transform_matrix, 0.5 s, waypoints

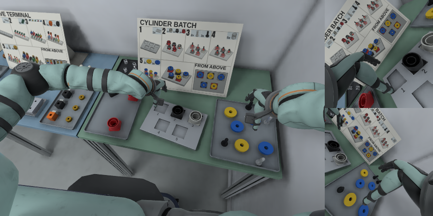R 370 -398 203, 0 0 -100, 100 0 0, 81, tips 13 -10 103, 20 89 104, 5 90 105. L 497 -99 90, 0 -1 -100, -94 34 -1, 74, tips 13 5 104, 18 -80 107, 3 -83 105. Base. Camera 74 -198 661, 54 12 -83, 11 -99 -8
right matrix: 0.000 1.000 -0.002 0.370 1.000 0.000 0.003 -0.398 0.003 -0.002 -1.000 0.203; gripper: 0.081; thumb: 0.013 -0.010 0.103; index: 0.020 0.089 0.104; middle: 0.005 0.090 0.105
left matrix: -0.340 -0.940 0.003 0.497 -0.940 0.340 -0.005 -0.099 0.004 -0.005 -1.000 0.090; gripper: 0.074; thumb: 0.013 0.005 0.104; index: 0.018 -0.080 0.107; middle: 0.003 -0.083 0.105
base: 0.000 0.000 0.000

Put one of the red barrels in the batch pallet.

right matrix: 0.000 1.000 -0.001 0.369 1.000 0.000 0.002 -0.398 0.002 -0.001 -1.000 0.204
left matrix: -0.190 -0.982 0.003 0.552 -0.982 0.190 0.005 0.038 -0.006 -0.001 -1.000 0.073; gripper: 0.075; thumb: 0.012 0.006 0.105; index: 0.018 -0.083 0.106
